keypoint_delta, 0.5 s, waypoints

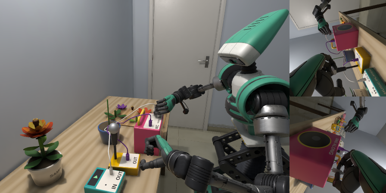R 44 366 794, -94 34 3, -6 -8 -100, 0, tips 17 35 106, 19 55 108, 7 45 62, -10 43 55, -22 42 51. L -7 376 462, -86 43 28, -24 16 -96, 16, tips 17 -25 106, 17 -69 108, 6 -43 74, -10 -40 66, -21 -39 60. Base. Camera 527, 0 33 94, 100 -1 0

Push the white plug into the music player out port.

R499517501500501496501502505t503517491i504484488m500500500r500500500l500500500 L499500500500501495502500504t500500500i500499500m500500499r500500499l500500500 B500500500
